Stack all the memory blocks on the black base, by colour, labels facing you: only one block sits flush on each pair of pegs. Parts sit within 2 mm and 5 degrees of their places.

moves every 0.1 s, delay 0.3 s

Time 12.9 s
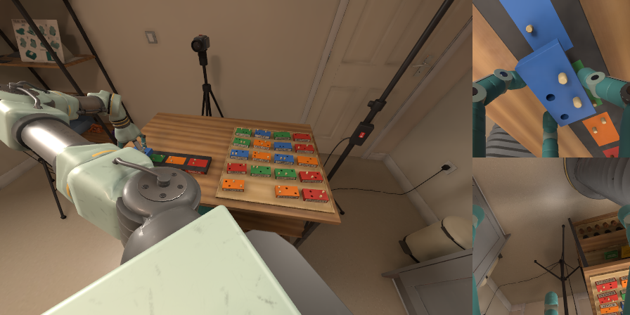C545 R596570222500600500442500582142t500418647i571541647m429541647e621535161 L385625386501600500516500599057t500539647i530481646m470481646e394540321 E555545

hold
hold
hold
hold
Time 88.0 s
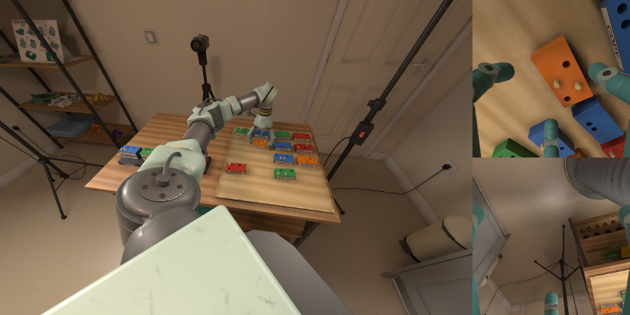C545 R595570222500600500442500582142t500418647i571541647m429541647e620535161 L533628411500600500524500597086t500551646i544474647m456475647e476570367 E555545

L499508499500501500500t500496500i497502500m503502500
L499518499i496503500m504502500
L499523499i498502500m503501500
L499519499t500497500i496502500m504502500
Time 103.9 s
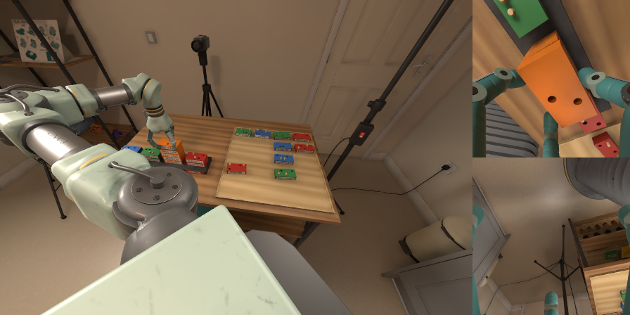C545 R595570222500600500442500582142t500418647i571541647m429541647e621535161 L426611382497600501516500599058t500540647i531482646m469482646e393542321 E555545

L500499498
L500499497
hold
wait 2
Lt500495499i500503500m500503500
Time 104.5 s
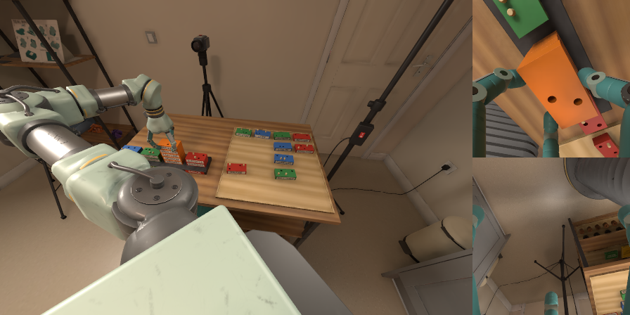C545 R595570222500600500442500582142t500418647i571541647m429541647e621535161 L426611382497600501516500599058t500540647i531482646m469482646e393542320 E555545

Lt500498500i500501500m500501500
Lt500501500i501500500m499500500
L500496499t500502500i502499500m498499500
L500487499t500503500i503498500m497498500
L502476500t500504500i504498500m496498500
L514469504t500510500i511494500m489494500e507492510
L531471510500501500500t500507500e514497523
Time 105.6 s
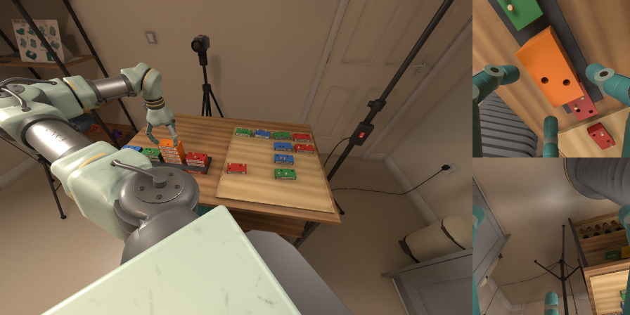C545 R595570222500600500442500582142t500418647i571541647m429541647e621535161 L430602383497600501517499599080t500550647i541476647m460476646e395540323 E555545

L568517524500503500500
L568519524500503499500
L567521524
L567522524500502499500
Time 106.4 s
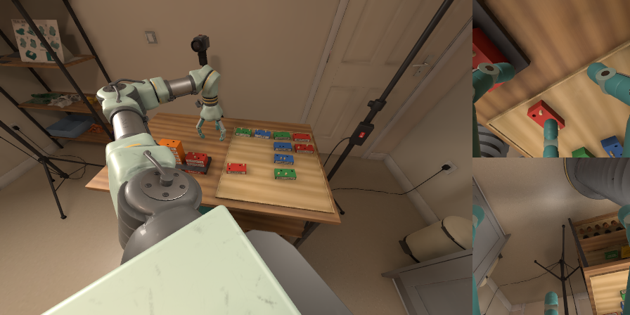C545 R595570222500600500442500582142t500418647i571541647m429541647e620535161 L477611401499600500522500598085t500550647i544474647m457475646e424552355 E555545

L558520521
L549517517501502500500
L536512513
L526509509501501499500
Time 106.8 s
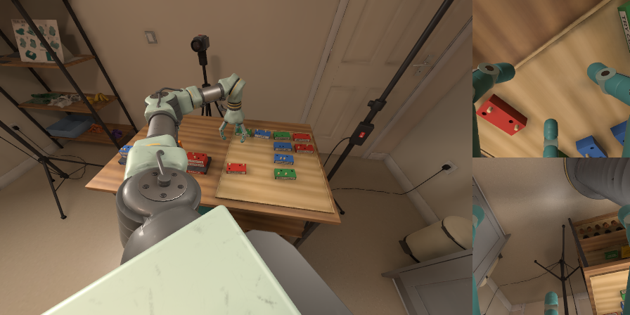C545 R595570222500600500442500582142t500418647i571541647m429541647e620535161 L501621410500600500525501597085t500550647i544474647m457475646e447561365 E555545

L514504505
hold
hold
hold
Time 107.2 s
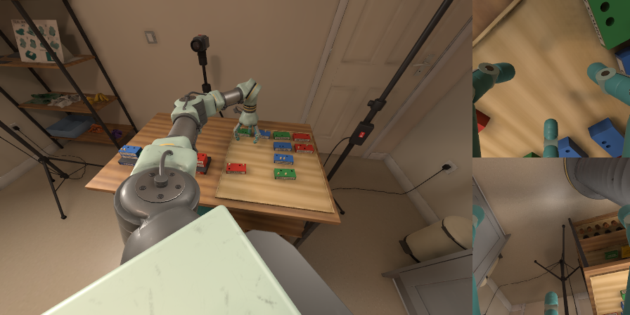C545 R595570222500600500442500582142t500418647i571541647m429541647e620535161 L516626416499600500527500596085t500550647i544474647m457475646e463565368 E555545

hold
B507501500
B519503500
B532505500
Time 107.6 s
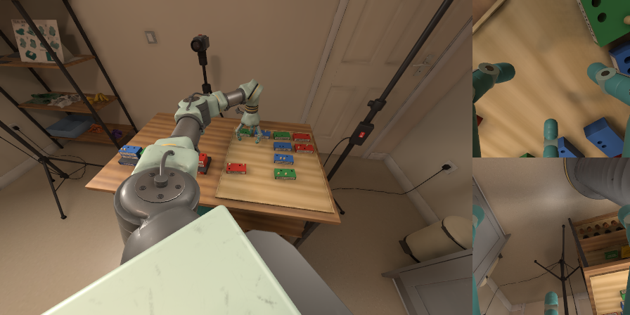C545 R595570222500600500442500582142t500418647i571541647m429541647e620535161 L517627416500600500527500596085t500550647i544474647m457475646e465566368 E555545

L504502502 B541506500
B545506500
B543506500
B536505500
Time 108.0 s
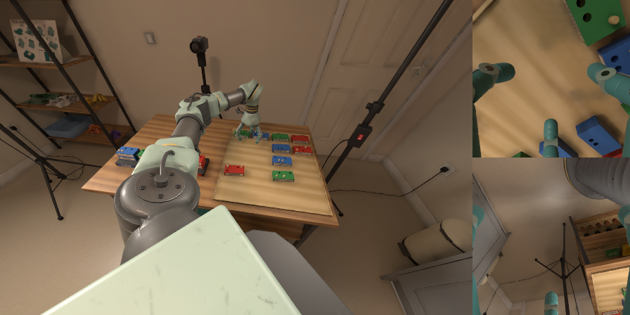C544 R596570222500600500442500582142t500418647i571541647m429541647e622535163 L519626417501600501527499596085t500550647i544474647m457475646e468566370 E555545

B524504500
B511502500
hold
hold
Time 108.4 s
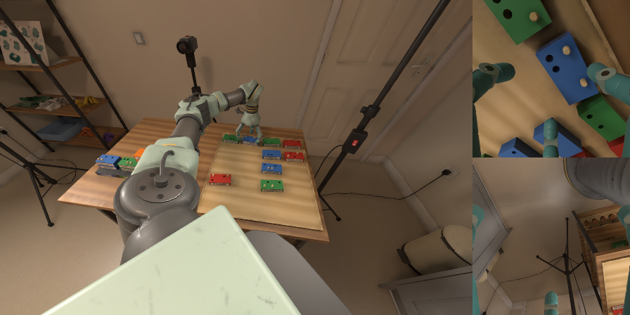C545 R594570221499600499442500582142t500418647i571541647m429541647e618535159 L517628416500600500527500596085t500550647i544474647m457475646e463565366 E555545

hold
hold
hold
hold
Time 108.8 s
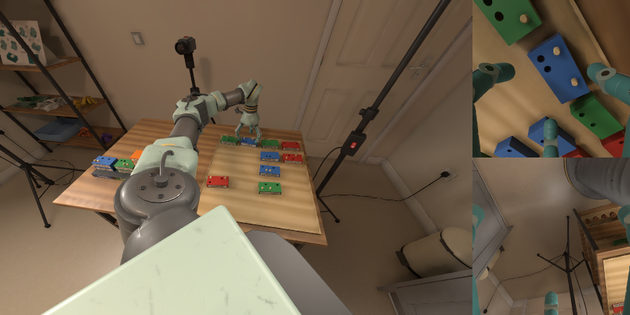C545 R594570221500600500442500582142t500418647i571541647m429541647e620535161 L517626416501600500527499596085t500550647i544474647m457475646e465565368 E555545

hold
hold
hold
hold
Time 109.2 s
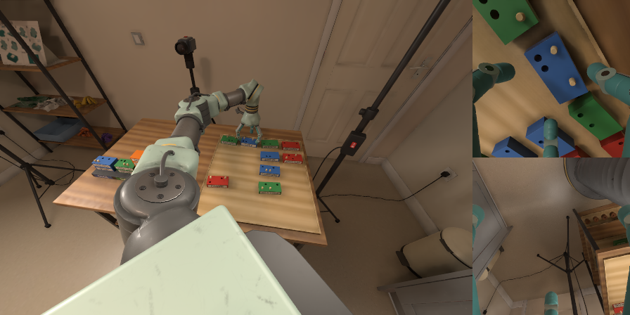C545 R595570222500600500442500582142t500418647i571541647m429541647e620535161 L517627416500600500527500596085t500550647i544474647m457475646e465566368 E555545

hold
L500511499t500497500i497502500m502502501
L500521500i496503500m504503500
L500527499i498502500m502502500
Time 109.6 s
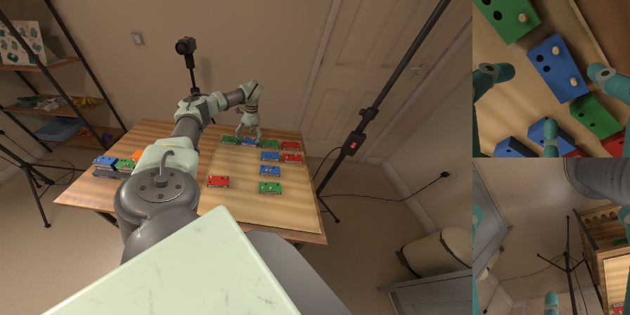C545 R595570222500600500442500582142t500418647i571541647m429541647e620535161 L517627416500600500527500596085t500550647i544474647m457475646e465566368 E555545

L500523499500499500500t500496500i496502500m504502500
L499514499t500499500i499500500m500499500
Li500499500m499500500
Li501499500
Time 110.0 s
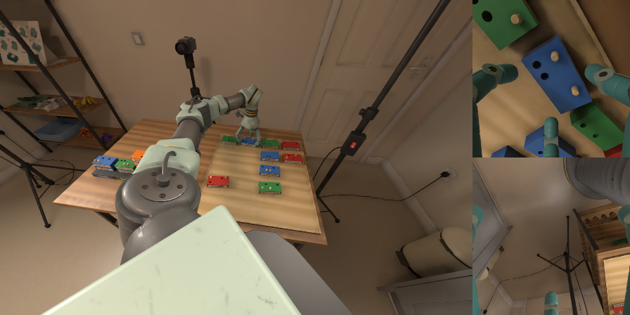C545 R595570222500600500442500582142t500418647i571541647m429541647e620535161 L517633417500600500527500596078t500548647i541477647m459477646e466568367 E555545

L500498498i501500500m499500500
hold
Lt500496500i497502500m504502500
Lt500488500i490506500m511506500
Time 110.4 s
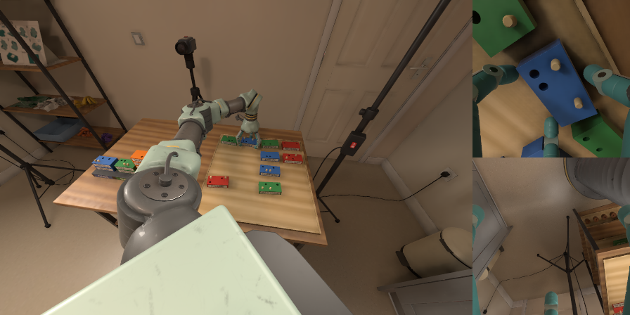C545 R595570222500600500442500582142t500418647i571541647m429541647e620535161 L517637417500600500526500597077t500547647i540476647m459477646e467570367 E555545

L500499499t500488500i490506500
Lt500497499i496503499m504502499
L499497498t500496498i496503499m504503499
L498489498m502504499
L496480497t500492499i496504499m504505499
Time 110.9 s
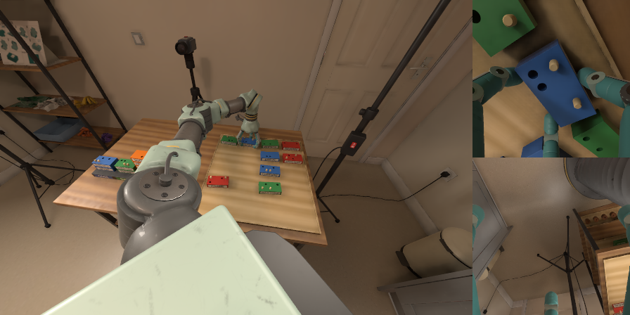C545 R595570222500600500442500582142t500418647i571541647m429541647e620535161 L517637417500600500526500597061t500539647i533480647m467480647e467570367 E555545

L488468495i497505499
L476462492t500493499
L457459488500499500500
L442461483
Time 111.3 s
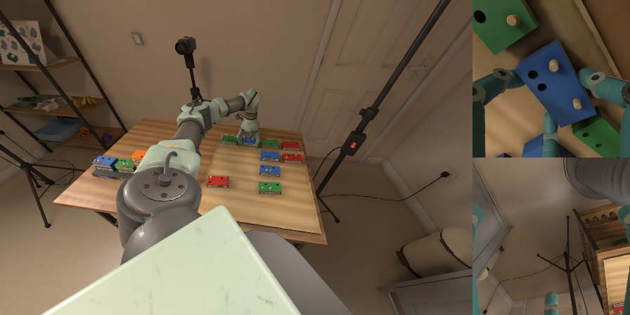C545 R595570222500600500442500582142t500418647i571541647m429541647e620535161 L517634416500600500526500597059t500539647i531480646m468481646e466569367 E555545

L430465480
L426470478499499500500m502505499
L425475478499498500500
L425477478
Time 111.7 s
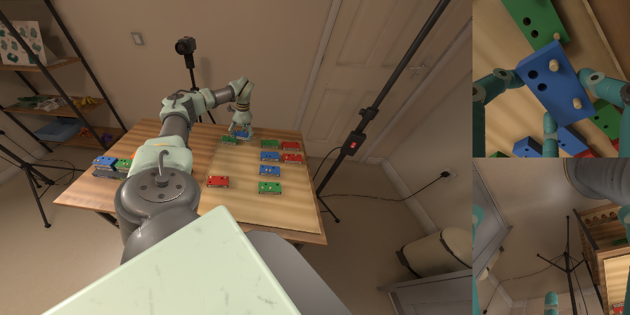C545 R595570222500600500442500582142t500418647i571541647m429541647e620535161 L504621413500600501525499597059t500539647i531481646m469481646e451562366 E555545

L425479478500498500500
L424480477i499505500m501505500
L423482477500498500500
L423484477e455479456
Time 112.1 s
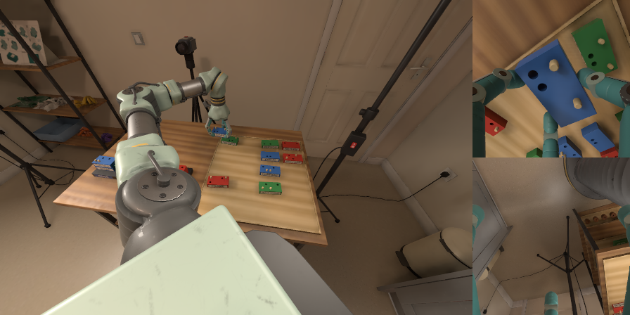C545 R595570222500600500442500582142t500418647i571541647m429541647e620535161 L478612406500600500524500597058t500539647i531481646m469481646e427553357 E555545

L423486478e461483457
L423487478499499500500e465486456
L422489477499498500500e470487458
L422491477
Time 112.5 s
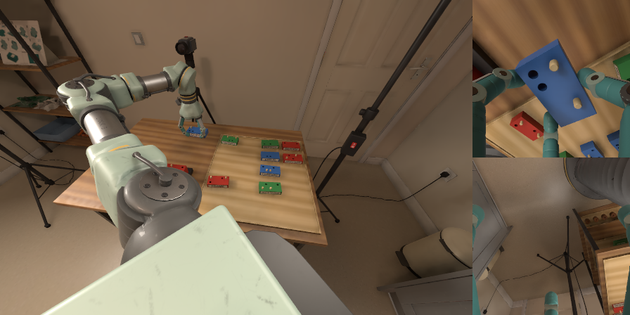C545 R595570222500600500442500582142t500418647i571541647m429541647e621535161 L451606398500600501522499598059t500539647i531481647m469481647e408544342 E555545

L422494477500498501500
L422496477
L422498477500498501500e484497466
L422501478500498500500e487501471
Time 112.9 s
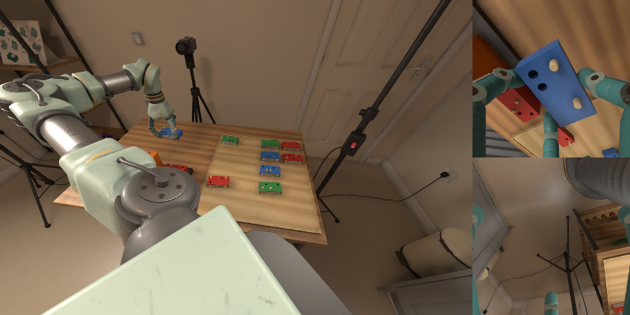C545 R595570222500600500442500582142t500418647i571541647m429541647e621535161 L423603391501600500520500598059t500539647i531481647m469481647e396539326 E555545

L423506478e490503477
L423510478500498500500e493504483
L424515478e494512490
L427520478
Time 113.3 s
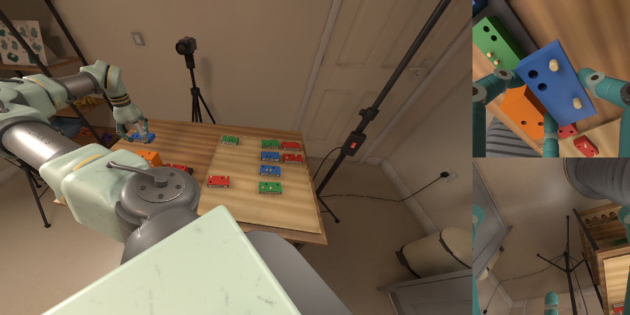C545 R595570222500600500442500582142t500418647i571541647m429541647e621535161 L396602383500600500518500598059t500539647i531481647m469481647e390537313 E555545

L436524481500499501500
L448525484
L465523490
L479519493
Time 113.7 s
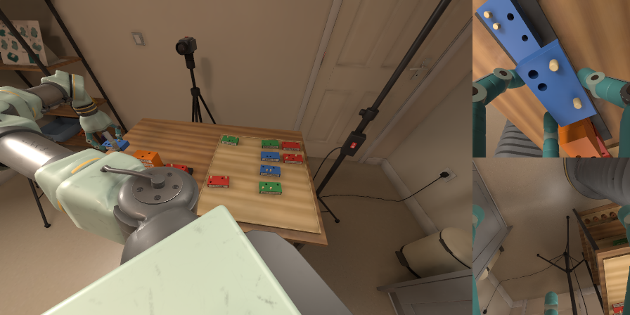C545 R596570222500600500442500582142t500418647i571541647m429541647e621535161 L369608376501600500516500599059t500539647i531481647m469481647e388540309 E555545

L490511496
L496504498
hold
hold
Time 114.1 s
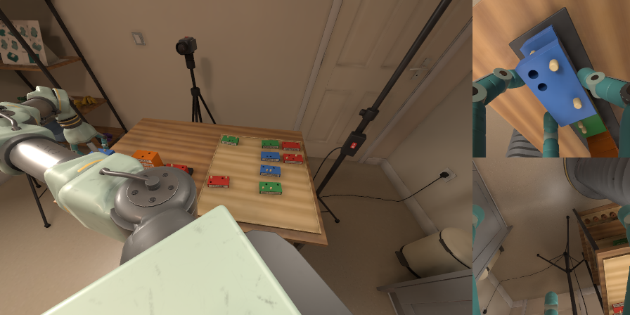C545 R596570222500600500442500582142t500418647i571541647m429541647e621535161 L354617371501600500515500599059t500539647i531481647m469481647e388547311 E555545

hold
L500500499
L499502499
L499504499
L499505499
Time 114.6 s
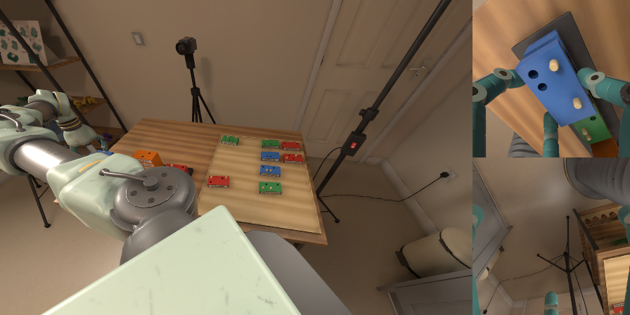C545 R596570222500600500442500582142t500418647i571541647m429541647e621535161 L353619371500600500515500599059t500539647i531481647m469481647e388548312 E555545

L499505499
L499505499
L500504499
L500503499
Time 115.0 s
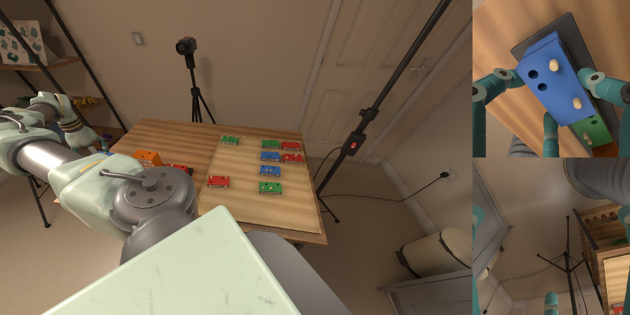C545 R596570222500600500442500582142t500418647i571541647m429541647e621535161 L352621371500600500516500599059t500539647i531481647m469481647e389549312 E555545

hold
hold
Lt500495499i499504499m501504499
L499500498t500498500i500501500m500501500
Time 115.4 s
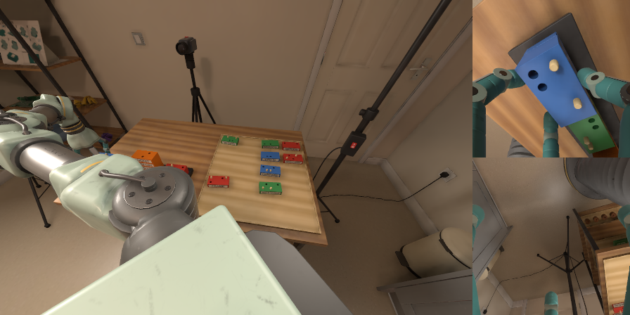C545 R596570222500600500442500582142t500418647i571541647m429541647e621535161 L352622372500600500516500599059t500539647i531481647m469481647e389551313 E555545

Lt500501500i501499500m499499500
L499497498t500502500i502499500m498499500
L500486499t500503500i504498500m497498500
L501472499t500504500i504498500m496498500
L508457501t500511500i511494500m489494500
L519451505501500499500t500508500i510495500m490495500e501469494
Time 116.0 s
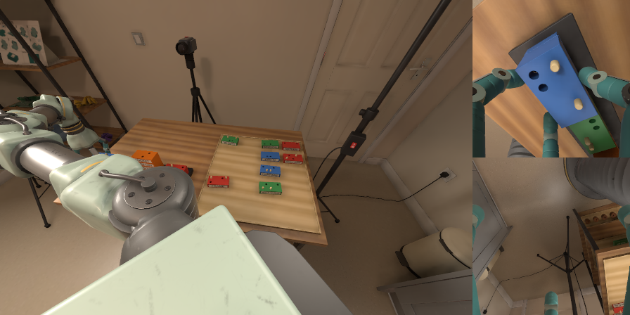C545 R596570222500600500442500582142t500418647i571541647m429541647e621535161 L352622371500600500516500599062t500542647i533480647m467480647e389551313 E555545

L540456513i507497500e501473493
L559469519
L572483524500501500500
L576494526500502500500
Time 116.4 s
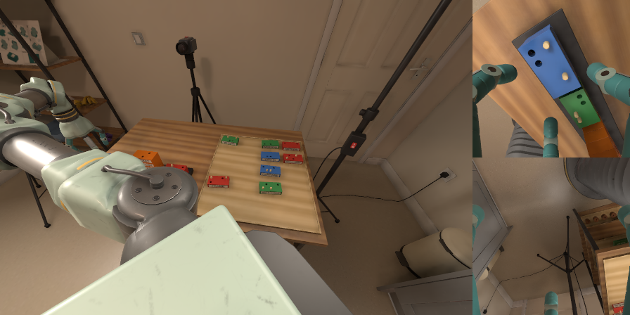C545 R596570222500600500442500582142t500418647i571541647m429541647e621535161 L356608373500600500515500599083t500551647i542475647m458475647e389542311 E555545

L577501527e508500520
L577505526e509508524
L576509525500501499500
L576511525
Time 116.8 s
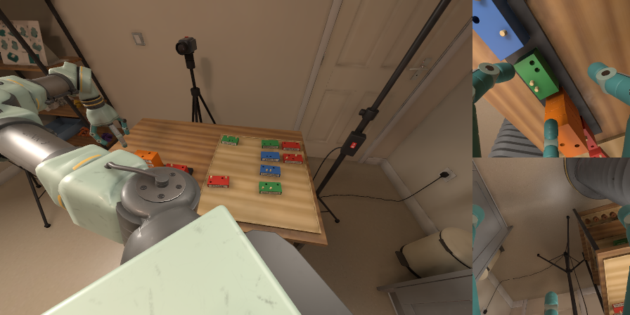C545 R596570222500600500442500582142t500418647i571541647m429541647e621535161 L381602382500600500517500599085t500551647i544475647m456474647e390536311 E555545

L576513526500502499500
L576515526e524514541
L576516526500502500500e528518543
L575517525e532521544
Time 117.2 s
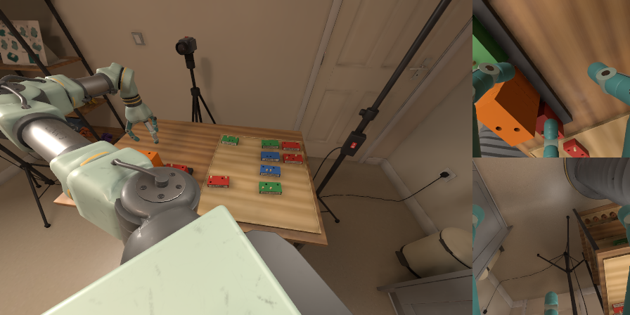C545 R595570222500600500442500582142t500418647i571541647m429541647e621535161 L408606391500600500518500598085t500551647i544475647m456474647e394538321 E555545

L575518525501502500500
L574518525
L575519525
L575519525500501499500
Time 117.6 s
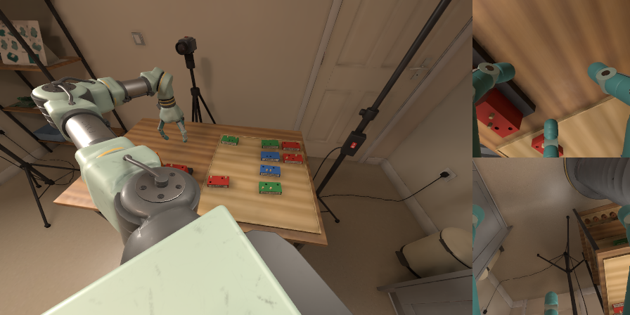C545 R595570222500600500442500582142t500418647i571541647m429541647e621535161 L435612401500600499520501598085t500551647i544475647m456474647e403544336 E555545

L575520525
L573520524501502500500
L565518522
L555515518501501500500
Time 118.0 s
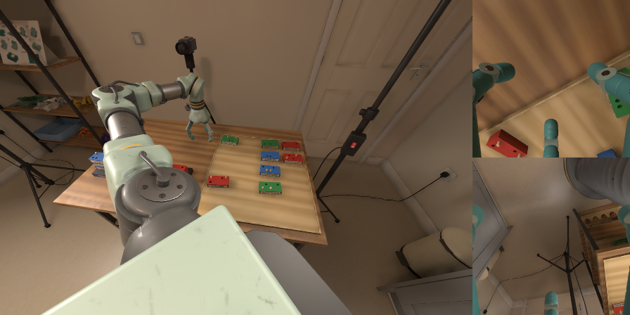C545 R595570222500600500442500582142t500418647i571541647m429541647e621535161 L462620411500600500521500598085t500551647i544475647m456474647e419551352 E555545

L541510513
L529507509
L516503505
hold
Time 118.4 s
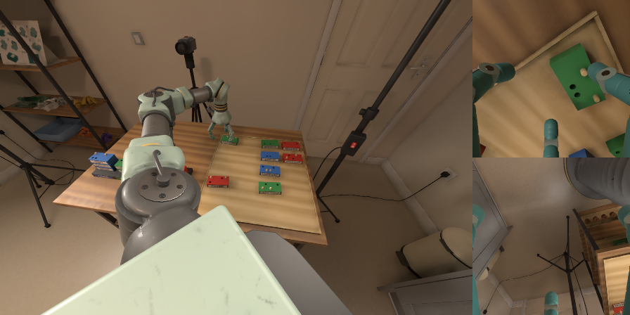C545 R595570222500600500442500582142t500418647i571541647m429541647e620535161 L485627418500600500523500597085t500551647i544475647m456474647e439559362 E555545

hold
hold
hold
hold
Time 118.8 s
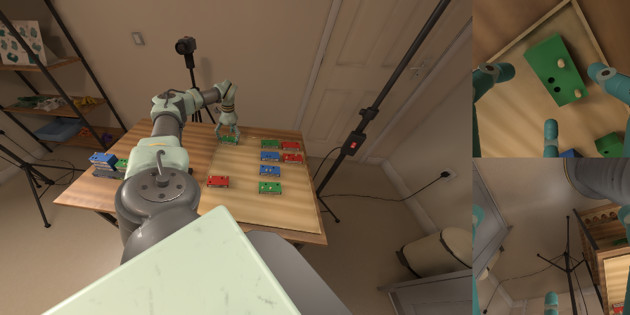C545 R595570222500600500442500582142t500418647i571541647m429541647e620535161 L491628421500600500523500597085t500551647i544475647m456474647e447562365 E555545

L499498498
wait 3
L499508499500501500500t500496500i497502500m503502500e504499501
L499518499500502500500t500497500i496503500m504503500e506505501
L499522499i498502500m503502500e508508502
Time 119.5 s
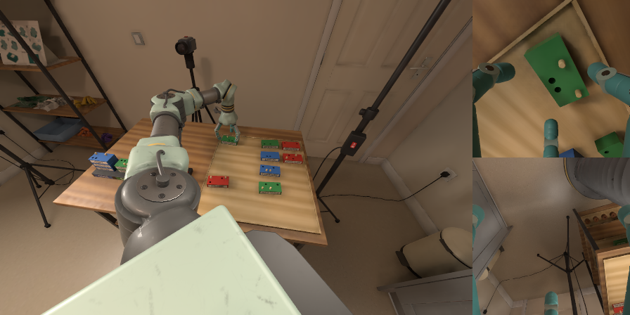C545 R595570222500600500442500582142t500418647i571541647m429541647e620535161 L490628420501600500523500597085t500551647i544475647m456474647e447561365 E555545

L499518499t500497500i496502500m504502500e506507501
L499510499t500499500i499500500m501500500e505506501
L500504498i500499500m499500500e503502501
Li501499500e503502501
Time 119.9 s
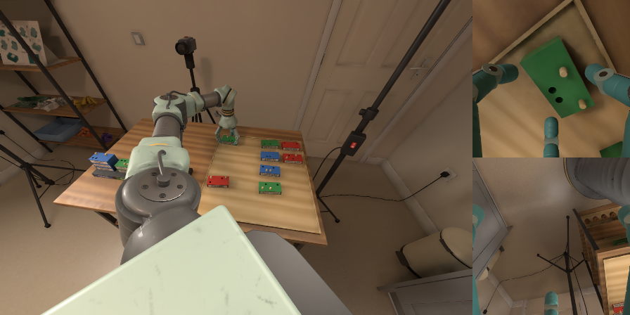C545 R595570222500600500442500582142t500418647i571541647m429541647e620535161 L490635421500600500525500597079t500548647i541477647m459477647e448563365 E555545

hold
hold
hold
Lt500496500i496502500m504502500
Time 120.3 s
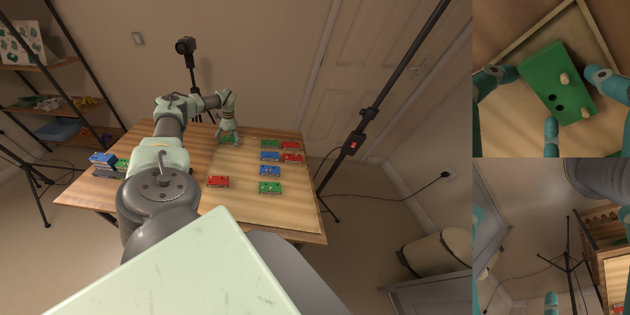C545 R595570222500600500442500582142t500418647i571541647m429541647e620535161 L490637421501600500525500597077t500547647i540476647m459477647e448563365 E555545

L500499499t500488500i490506500m511506500
L500498499t500488500i490506500
L500496499t500497499i497502499m503501499
L500489498t500498498i498502499m502502499
L498480498m501502499
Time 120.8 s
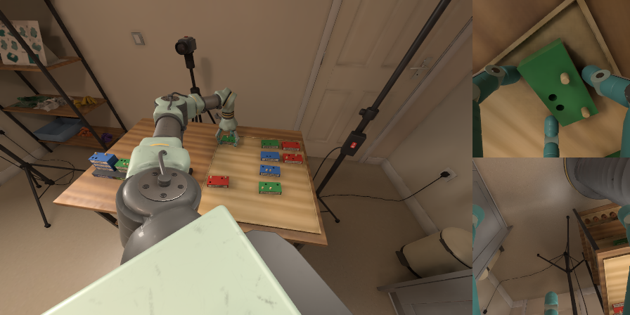C545 R595570222500600500442500582142t500418647i571541647m429541647e620535161 L490637421500600500525500597069t500542647i536479647m463479647e448564365 E555545

L493469495t500492499i495505499m505505499
L484461491
L467459483500499500500
L451461476i497505499m502504500
